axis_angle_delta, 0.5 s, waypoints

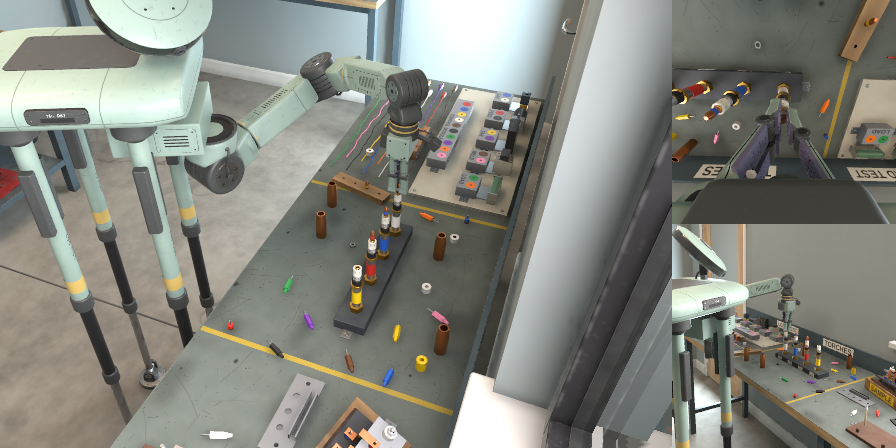R 662 -109 1025, 0 0 -100, 41 91 0, 6. Base. Camera 444 -1230 1854, 5 76 -64, 100 -6 0

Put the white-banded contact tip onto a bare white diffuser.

position: 0.1 -0.2 -0.2; rotation: 0.00 0.00 -1.00 68.0; gripper: 0.4
base: 0.0 0.0 0.0
